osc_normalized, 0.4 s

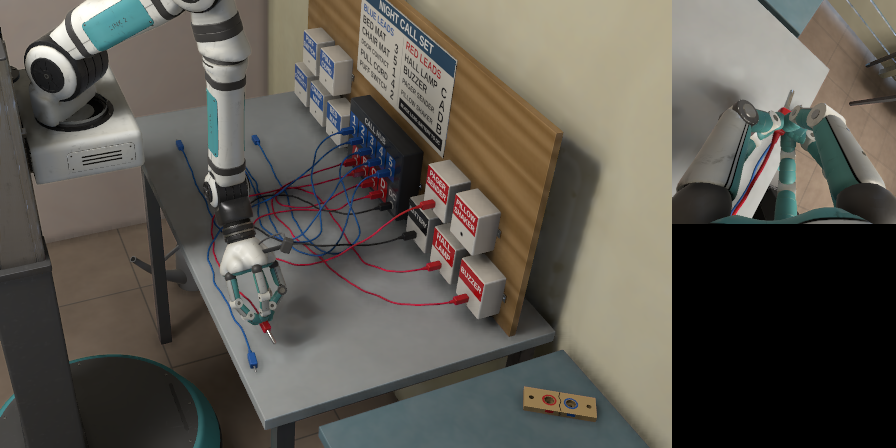R 301 -383 78, 4 -66 -75, -96 17 -20, 5, tips 0 -9 141, 6 -2 140, 5 8 141, -3 13 143, -12 -10 143. Base. Camera -97 -1507 1201, 35 72 -60, 92 -40 5

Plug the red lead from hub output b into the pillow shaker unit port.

[0.208, 0.036, 0.283, -0.042, -0.036, 0.339, 0.80, 0.000, 0.000, 0.000, 0.000, 0.000, 0.000, 0.000, 0.000, 0.000, 0.000, 0.000, 0.000, 0.000, 0.000, 0.000, 0.000, 0.000, 0.000]
